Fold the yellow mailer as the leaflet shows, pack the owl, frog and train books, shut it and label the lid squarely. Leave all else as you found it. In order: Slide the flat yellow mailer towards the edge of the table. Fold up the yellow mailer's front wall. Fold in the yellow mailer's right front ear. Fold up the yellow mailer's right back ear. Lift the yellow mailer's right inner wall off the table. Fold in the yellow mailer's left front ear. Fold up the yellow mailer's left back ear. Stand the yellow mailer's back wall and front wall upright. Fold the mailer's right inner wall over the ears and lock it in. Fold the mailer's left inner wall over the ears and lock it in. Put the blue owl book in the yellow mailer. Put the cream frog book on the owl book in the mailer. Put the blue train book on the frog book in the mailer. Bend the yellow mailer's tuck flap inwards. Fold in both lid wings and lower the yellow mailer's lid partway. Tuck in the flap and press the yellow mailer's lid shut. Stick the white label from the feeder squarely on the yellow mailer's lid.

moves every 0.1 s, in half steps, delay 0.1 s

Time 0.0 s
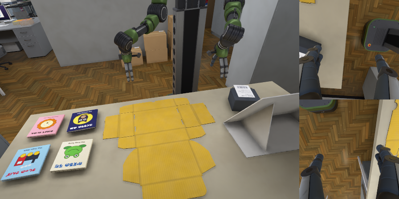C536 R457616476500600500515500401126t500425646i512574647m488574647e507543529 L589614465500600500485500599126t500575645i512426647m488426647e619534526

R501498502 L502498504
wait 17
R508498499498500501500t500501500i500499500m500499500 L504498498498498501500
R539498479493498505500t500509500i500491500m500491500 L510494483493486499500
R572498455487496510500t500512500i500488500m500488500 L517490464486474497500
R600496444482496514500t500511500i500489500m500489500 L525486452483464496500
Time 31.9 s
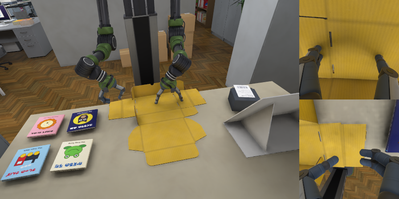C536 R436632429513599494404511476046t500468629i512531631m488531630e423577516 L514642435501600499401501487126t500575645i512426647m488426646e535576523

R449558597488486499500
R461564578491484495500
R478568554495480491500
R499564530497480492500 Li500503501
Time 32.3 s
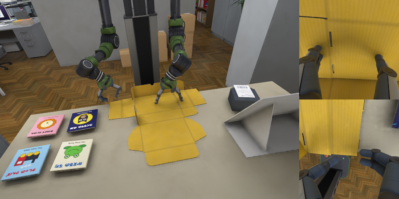C536 R428643445516598488407511466046t500468629i512531631m488531630e424578528 L514642435501600499401501487126t500575646i512426647m488426647e535576523

R514552518499482492500
R533536514i500501502
R547528515i500501505
R542508507506500499500i500499505 Li500504500
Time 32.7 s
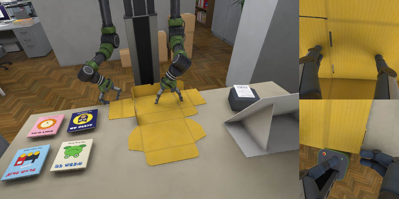C536 R430649448520597486410512458047t500468629i512535627m488531630e425578530 L514642435501600499401501487126t500575646i512426647m488426647e534575523

R530486497506504499500i500493504
R519454488506510503500i500493502 Lt500499500
R518430486503516506500i500495501 Lt500499500i500503501
R525418489505522511500i500496500
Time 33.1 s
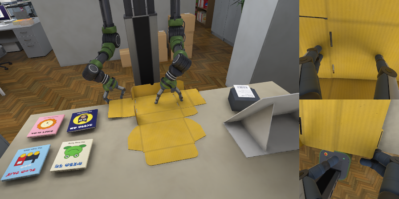C536 R435645448517598488408511462046t500468629i512532632m488531630e425579532 L514642435501600499401501487126t500575645i512427646m488426647e535576523

R535412492503524512500
R549412496503520510500i500498499
R558414503501512506500 Li500502502
R568420506i500499498
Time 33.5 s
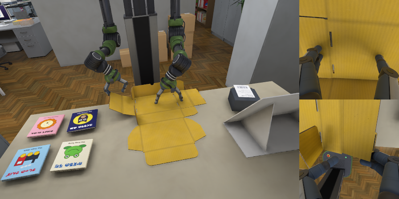C536 R440631447509599488404506474045t500468629i512530632m488531630e426579535 L514642435501600499401501487126t500575645i512427646m488426647e535576523

R575430511
R583444511 Lt500499501
R587456514i500500498
R585468514
